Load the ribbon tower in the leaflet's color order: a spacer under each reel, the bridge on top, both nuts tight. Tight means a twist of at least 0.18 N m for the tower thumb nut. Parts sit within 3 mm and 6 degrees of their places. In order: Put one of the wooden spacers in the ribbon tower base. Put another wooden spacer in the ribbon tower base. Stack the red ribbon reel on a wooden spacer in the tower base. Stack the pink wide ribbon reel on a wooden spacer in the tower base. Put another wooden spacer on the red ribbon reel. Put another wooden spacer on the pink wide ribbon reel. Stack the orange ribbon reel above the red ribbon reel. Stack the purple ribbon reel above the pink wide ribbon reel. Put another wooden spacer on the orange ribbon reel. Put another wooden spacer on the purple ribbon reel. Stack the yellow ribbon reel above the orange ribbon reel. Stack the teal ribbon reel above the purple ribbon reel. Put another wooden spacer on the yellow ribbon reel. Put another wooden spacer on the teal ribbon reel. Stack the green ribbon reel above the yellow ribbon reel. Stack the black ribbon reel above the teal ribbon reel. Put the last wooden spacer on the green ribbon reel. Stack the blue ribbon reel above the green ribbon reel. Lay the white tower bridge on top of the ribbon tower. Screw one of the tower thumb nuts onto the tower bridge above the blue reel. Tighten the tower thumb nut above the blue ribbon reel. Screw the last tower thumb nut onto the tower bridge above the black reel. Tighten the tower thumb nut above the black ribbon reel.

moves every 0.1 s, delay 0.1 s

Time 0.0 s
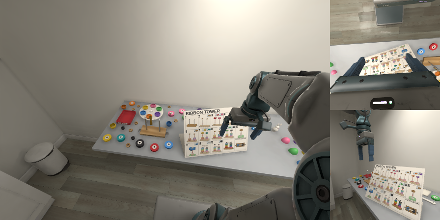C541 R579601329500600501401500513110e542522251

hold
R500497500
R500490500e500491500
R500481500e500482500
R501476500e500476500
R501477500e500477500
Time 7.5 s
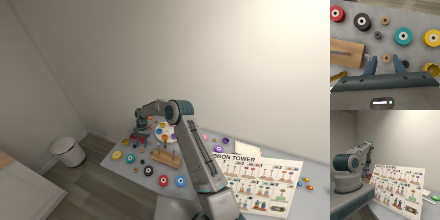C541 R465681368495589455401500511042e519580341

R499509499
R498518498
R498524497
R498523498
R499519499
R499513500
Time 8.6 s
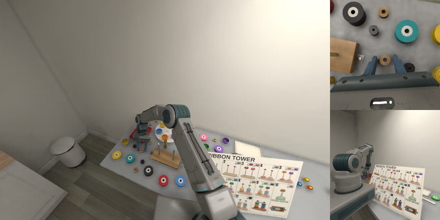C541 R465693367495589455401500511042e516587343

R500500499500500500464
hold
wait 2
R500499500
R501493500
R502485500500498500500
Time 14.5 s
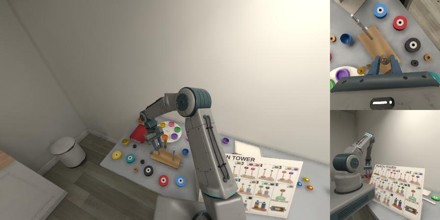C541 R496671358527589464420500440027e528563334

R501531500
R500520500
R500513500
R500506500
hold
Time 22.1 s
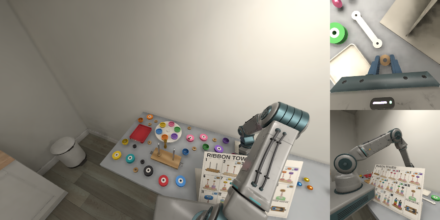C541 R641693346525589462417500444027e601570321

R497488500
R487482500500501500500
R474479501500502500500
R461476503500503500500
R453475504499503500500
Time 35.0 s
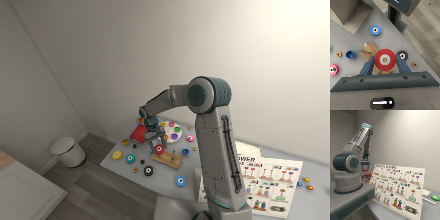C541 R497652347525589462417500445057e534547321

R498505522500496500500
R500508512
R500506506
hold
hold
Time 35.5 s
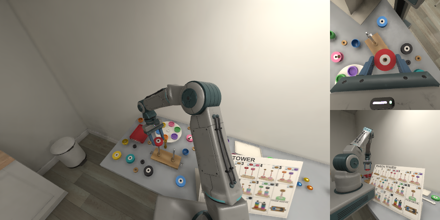C541 R496653358528589464421500439057e532553327

hold
hold
R500502500
R500504499
R500506499
R500505500
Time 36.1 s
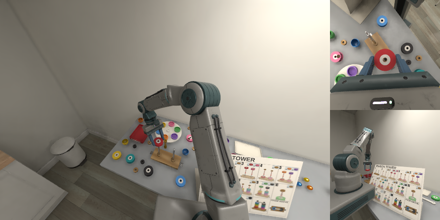C541 R496654358528589464421500439057e531553327

R500505500
R500505500
R501506500
R501505500
R500505500
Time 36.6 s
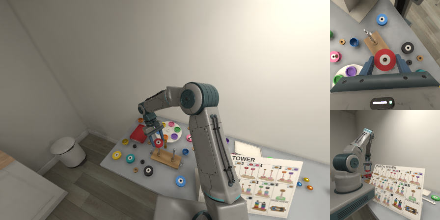C541 R496657358528589464421500439057e531554328

R500505500
R500505500
R500504500
R500503500
R500503500
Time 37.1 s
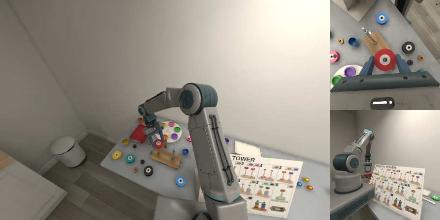C541 R496659358528589464421500439057e531556329

hold
hold
R500500499
hold
hold
R500507500
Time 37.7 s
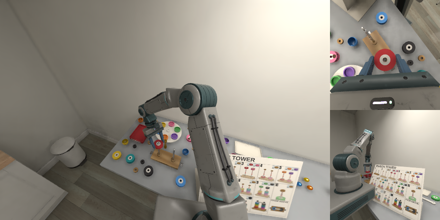C541 R496660358528589464421500439057e531556329

R501515500
R501524500
R500530500e499517512
R500537500
R500541500
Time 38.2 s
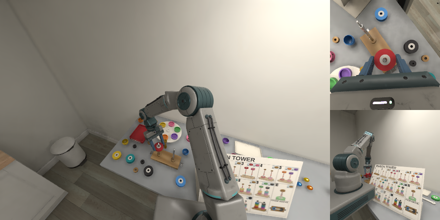C541 R496668358528589464421500439057e529561333

R500537500
R500529499
R500519500
R500512500
R500505500
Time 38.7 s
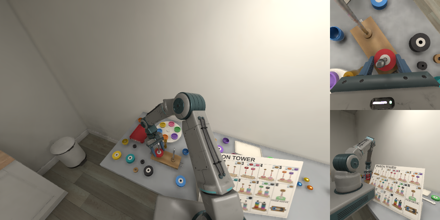C541 R496685358528589464421500439057e527570339

hold
hold
hold
R500500500500500500514
hold
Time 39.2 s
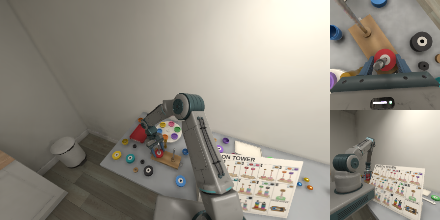C541 R496686358528589464421500439057e527571339

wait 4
R501498500
R501490500
R501480500
R501469499
R503462498
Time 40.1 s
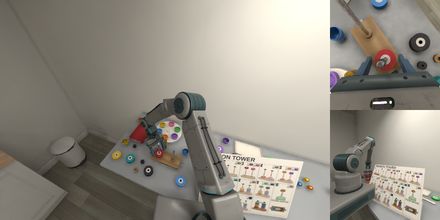C541 R496684358528589464421500439071e527569337

R509454497
R515451498500499500500
R524452501500498500500
R531458505499497500500
R539468512499497500500e525482487
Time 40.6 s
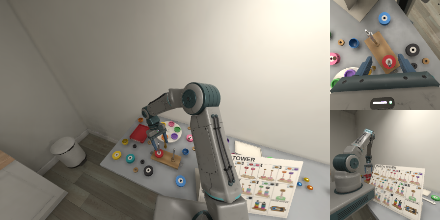C541 R501660357528589465421500438071e534554328

R545478516499496500500e526488492
R549490520500495500500
R549499522500495500500
R548508523500495500500
R548514524500495500500
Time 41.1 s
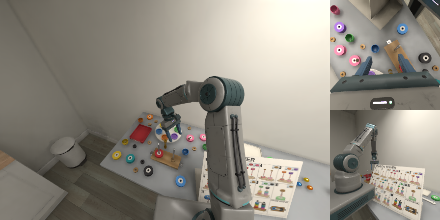C541 R524651365530589467426500433071e546548324

R547518524500495500500
R545520524500495500500
R544523524500495500500
R543525524501495500500
R543526524501495499500
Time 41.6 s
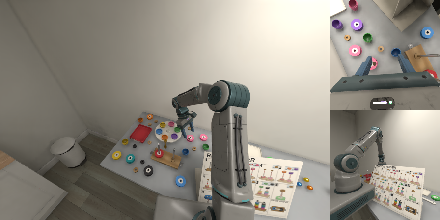C541 R547660377533589469432499426071e555555330

R541527523501495500500
R541528523500495500500
R540529523500496500500e519529515
R538527521501497500500
R533525518501497500500
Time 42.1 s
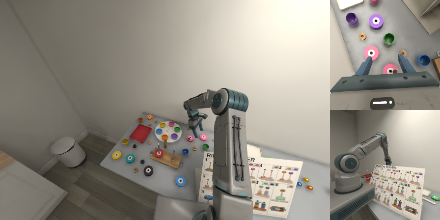C541 R568673389535589471438499421071e563568338

R525518513
R516512508
R509506504
hold
hold
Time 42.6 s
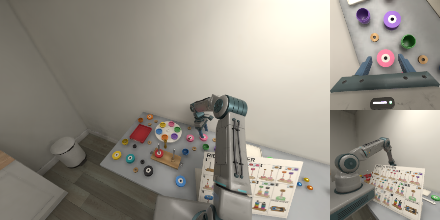C541 R580682395536589473440499420071e568576341

hold
R499508499
R499516498
R500521498
R500519499
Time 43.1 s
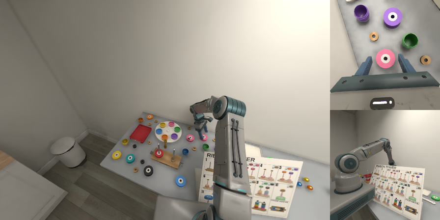C541 R580686395536589473441500420071e568578342

R500515499
R499511499
R500506500
hold
hold
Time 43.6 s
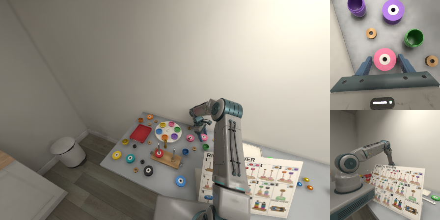C541 R580692395536589473440500420071e568582344

hold
R500500500500499500460
R500500500500499500460
R500500500500500500460
R500499500500500500490
R500500500500500500490
R500500500500500500490
R499497500
